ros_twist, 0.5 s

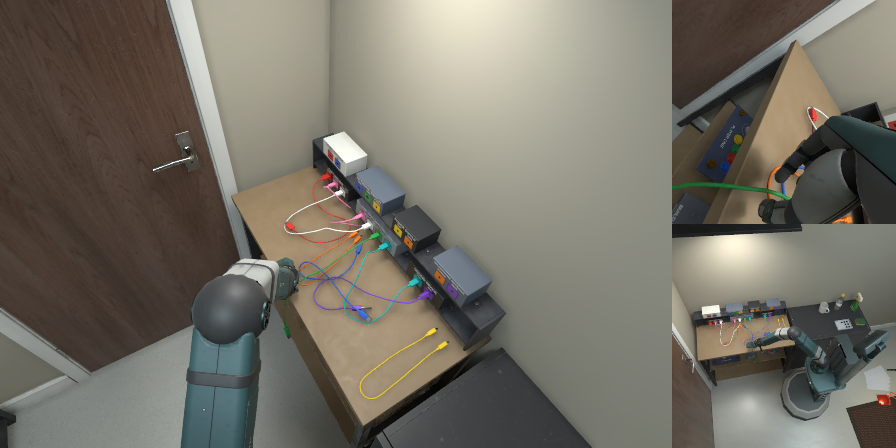R 545 -356 35, -7 -29 -95, 97 -25 0, 11, tips 16 28 124, 16 65 125, 6 43 73. Base. Camera 6 -141 977, 54 -35 -76, -52 -85 3

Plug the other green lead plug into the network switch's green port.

twist: {linear: {x: 0.000, y: -0.001, z: -0.035}, angular: {x: 0.00, y: 0.00, z: 0.00}}
gripper: {position: 0.014}
thumb: {thumb_x: -0.002, thumb_y: -0.004, thumb_z: 0.002}
index: {index_x: -0.002, index_y: 0.005, index_z: 0.003}
middle: {middle_x: 0.000, middle_y: 0.000, middle_z: 0.003}
cmd_vel: {linear: {x: 0.000, y: 0.000}, angular: {z: 0.000}}
